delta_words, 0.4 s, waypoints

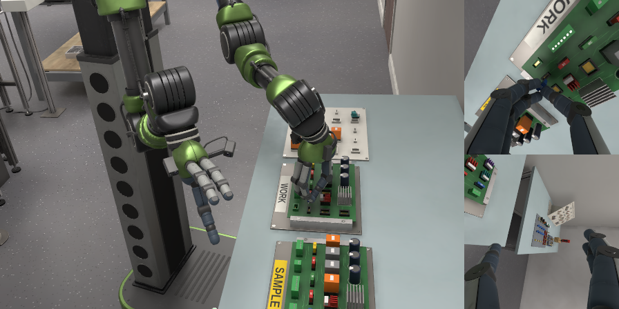R -68 530 635, 36 41 -84, 16 -91 -38, 126, tips 0 -75 146, 12 74 147, -12 74 147. L 125 717 916, -13 98 -17, 86 20 46, 0, tips 0 7 146, 12 -10 147, -12 -5 146. Base. Camera 787, -4 54 84, 100 8 0

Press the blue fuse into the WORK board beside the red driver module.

R away 1i500500500m500500500 L down 12 near 2 tipaway 0t500497499i500505498m500501500 B500500500
